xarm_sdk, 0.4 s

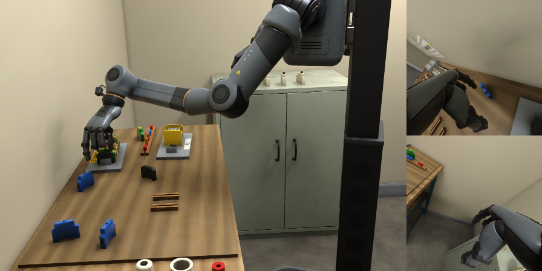R 418 -481 172, 1 -1 -100, 100 0 0, 47, tips 16 3 123, 27 89 125, 6 44 75, -13 40 67. L 608 399 109, 0 0 -100, -13 -99 0, 48, tips 17 -2 124, 27 -90 125, 6 -44 75, -13 -40 67. Base. Camera -106 1371 546, 35 -88 -33, -93 -35 -5
right.set_servo_cartesian([418.0, -480.8, 172.4, 179.7, 0.7, 90.3])
right.set_gripper_position(415)
right.move_thumb(16.4, 3.0, 123.4)
right.move_index(27.4, 89.1, 125.1)
right.move_middle(5.6, 43.6, 75.2)
right.move_ring(-13.1, 39.9, 66.9)
left.set_servo_cartesian([608.5, 398.8, 108.7, 180.0, 0.1, -7.5])
left.set_gripper_position(426)
left.move_thumb(16.7, -2.1, 123.7)
left.move_index(27.5, -90.0, 125.4)
left.move_middle(5.6, -43.5, 75.1)
left.move_ring(-13.1, -40.2, 66.9)
base.move(0.0, 0.0, 0.0)

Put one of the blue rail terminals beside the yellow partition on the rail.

right.set_servo_cartesian([418.2, -480.8, 171.9, 179.8, 0.7, 90.3])
right.set_gripper_position(413)
right.move_thumb(16.3, 3.3, 123.5)
right.move_index(27.5, 88.9, 125.1)
right.move_middle(5.6, 43.6, 75.3)
right.move_ring(-13.3, 39.9, 67.1)
left.set_servo_cartesian([631.3, 450.8, 91.7, 180.3, 0.0, 1.8])
left.set_gripper_position(421)
left.move_thumb(16.8, -2.2, 123.7)
left.move_index(27.8, -90.2, 125.4)
left.move_middle(5.6, -43.5, 75.2)
left.move_ring(-13.1, -40.2, 67.0)
base.move(-0.1, 0.0, 0.0)
